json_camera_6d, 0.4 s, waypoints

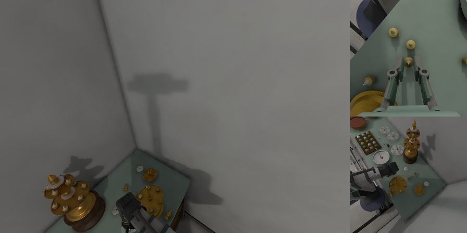R -212 640 595, 10 98 16, -97 13 -19, 19. Base. Camera 909, 0 -83 -56
{"arm": {"position": [-0.212, 0.640, 0.595], "rotation": [0.208, 0.136, -0.969, -0.973, 0.130, -0.190], "gripper": 0.019}, "base": [0.000, 0.000, 0.000]}

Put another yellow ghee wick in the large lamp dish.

{"arm": {"position": [-0.206, 0.566, 0.578], "rotation": [0.591, 0.057, -0.805, -0.762, 0.367, -0.533], "gripper": 0.016}, "base": [0.000, 0.000, 0.000]}
